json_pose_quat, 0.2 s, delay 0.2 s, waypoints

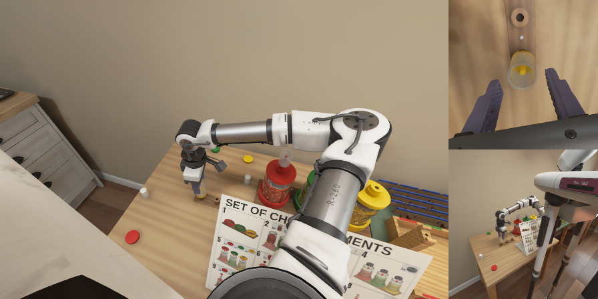R 519 308 105, 1 0 -100, -92 -38 -1, 50. Base. Camera 239 41 670, 59 35 -73, 51 -86 0
{"arm": {"position": [0.519, 0.308, 0.105], "rotation": [0.003, -0.832, 0.555, -0.003], "gripper": 0.050}, "base": [0.000, 0.000, 0.000]}

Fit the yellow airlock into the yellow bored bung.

{"arm": {"position": [0.520, 0.307, 0.070]}}
